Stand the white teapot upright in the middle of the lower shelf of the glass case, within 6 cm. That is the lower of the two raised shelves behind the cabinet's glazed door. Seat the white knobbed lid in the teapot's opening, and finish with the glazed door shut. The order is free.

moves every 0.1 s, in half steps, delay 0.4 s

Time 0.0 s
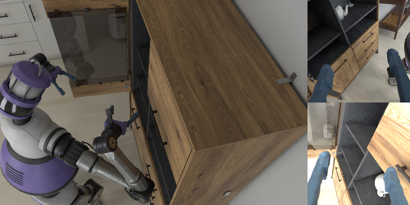C555 R481746416528533590596494473100e502796344 L400798485577547458454497411100e307834498

hold
R507508503493498504500
R518522508484496510493
R531548517473494517500
R539576524462494521494
R539600526460498520500
R537612526464504515495
R539616524467508510500
R542618519473510506495e472534478
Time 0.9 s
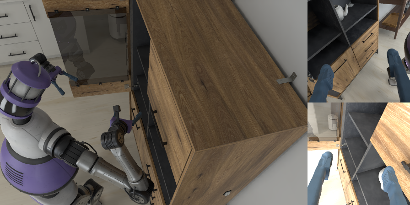C555 R486754418521549585597499477088e501797344 L400798485577547458454497411100e307834498

R545616510476516502500e467534465
R551616498479520499494e462540470
R557610489484524494500
R562606477487528489494
R570594467491532488500
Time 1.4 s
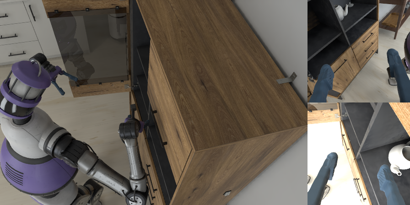C555 R497785425517575564596502471077e497805341 L400798485577547458454497411100e307834498

R582582458495536487495
R593568451499538486500
R601556447503538485495
R606544446507536486500
R610534443509536486496
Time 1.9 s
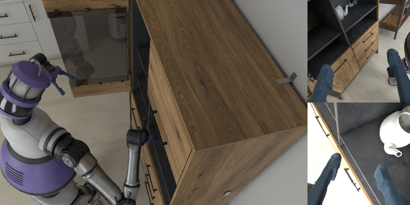C555 R514814420536580547585492449061e484819333 L400798485577547458454497411100e307834498

R612526443513534485500
R612522445515530484500
R615518446514528482500
R615516448516528482500e504512516
R616512450518528481500
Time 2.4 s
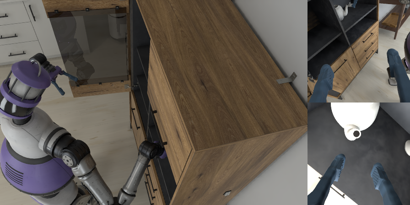C555 R542827406559573535563486423051e472828330 L400798485577547458454497411100e307834498

R618508451518528481500
R614508452518526481500
R608506452518526479500
R588504456514522480500
R564502466509516486500
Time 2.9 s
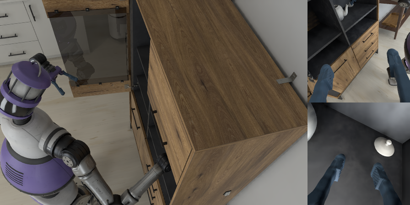C555 R574833392576559527539492408051e471832333 L400798485577547458454497411100e307834498

R536498479506510490500
R514496490503506495500
R503496497
hold
hold
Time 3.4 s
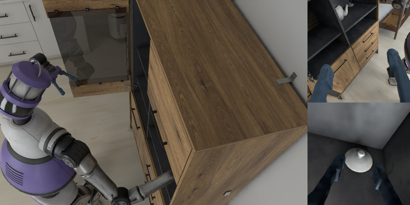C555 R597836381587545519521499402051e477833342 L400798485577547458454497411100e307834498

hold
R519506502
R536514506500500500497
R545520510
R545522510
R541522507
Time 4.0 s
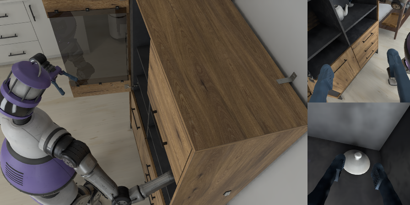C555 R598835381588544517519500402051e477833344 L400798485577547458454497411100e307834498

R534522506
R526520506
R519518504
R511510502
hold
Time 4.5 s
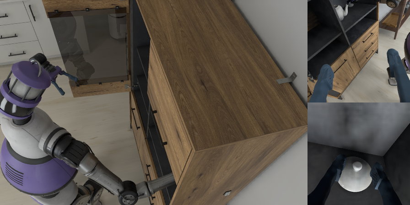C555 R610841383588544517519500402048e485829349 L400798485577547458454497411100e307834498

R500500500
R500500500500500500462
hold
hold
hold
hold
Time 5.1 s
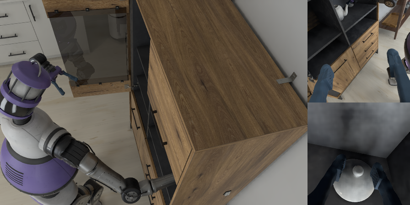C555 R614844384588544517519500402048e488827352 L400798485577547458454497411100e307834498

hold
R500496500
R497476507500498500500
R492454516500492500500
R479450540500482500500
R466454566500472500500
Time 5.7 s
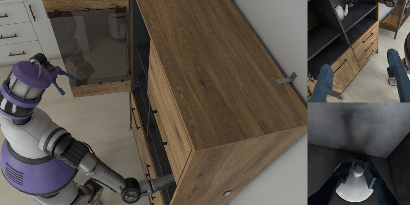C555 R614844384588544517519500402017e488827352 L400798485577547458454497411100e307834498

R454456577500470500500
R447454578500474500500
R439452574500478500500
R436452569500482500500
R433452563502486500500
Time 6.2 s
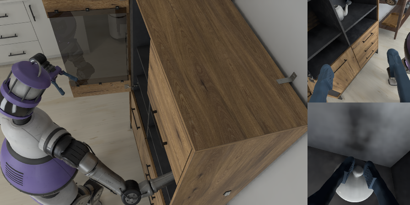C555 R609834392585544528531500405017e489825348 L400798485577547458454497411100e307834498

R431452564500488502500
R428454562500488502500
R428458562500488500500
R427472563500488500500
R430484562502488500500
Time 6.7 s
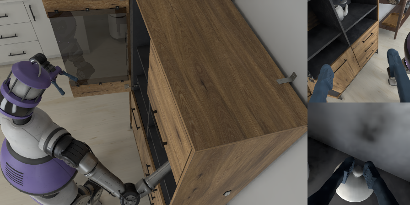C555 R592821411579543544549500413017e487825345 L400798485577547458454497411100e307834498

R444494550502488500500
R459500536500492500500
R478502520500496502500
R494502508
hold
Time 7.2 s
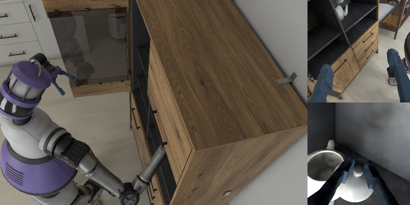C555 R573812428574544552558500418017e486827347 L400798485577547458454497411100e307834498

hold
R504500518
R508500535
R511502545
R510502543
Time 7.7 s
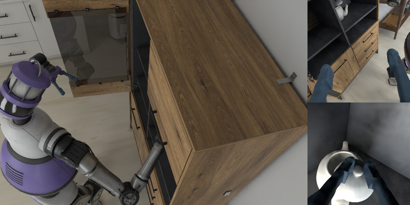C555 R567812433571544555561500421017e485828348 L400798485577547458454497411100e307834498

R507506531
R502512518
R500516508
R500514502
R500514500
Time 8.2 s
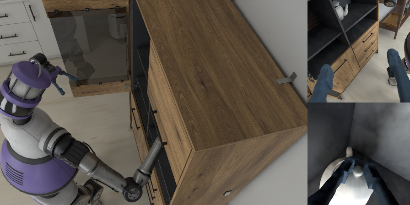C555 R569813442571544554561500420017e489827354 L400798485577547458454497411100e307834498

R500512498
hold
R500504500
hold
hold
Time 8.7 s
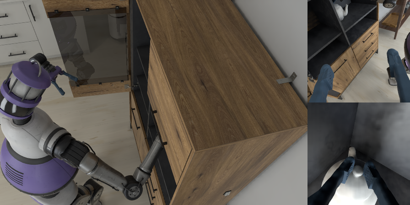C555 R569816445571544555561500421017e489828356 L400798485577547458454497411100e307834498

R500500500
hold
hold
hold
R500500500500500500527
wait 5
R495496495
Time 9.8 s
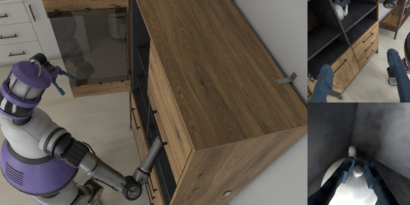C555 R569817444571544555561500421023e488828356 L400798485577547458454497411100e307834498

R480486484
R472482468498496500491
R478494442495490503500
R488514425492486508478
R499536418490480511500
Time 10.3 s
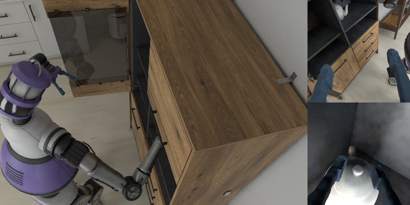C555 R568816443571544555561500421044e488828355 L400798485577547458454497411100e307834498

R505550419488476511486
R502564423488474511500
R488566441488472511500
R468554477490474511500
R455534509494478508500
